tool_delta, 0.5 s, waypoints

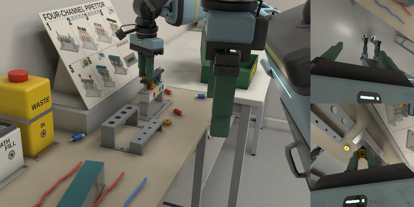R -16 356 1109, 1 100 0, -63 0 78, 24. L 85 176 431, 0 100 0, 10 0 99, 110. Base. Camera 502, 1 38 93, 100 -4 0

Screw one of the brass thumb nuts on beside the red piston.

R501501502500500500515 L501500500 B500500500
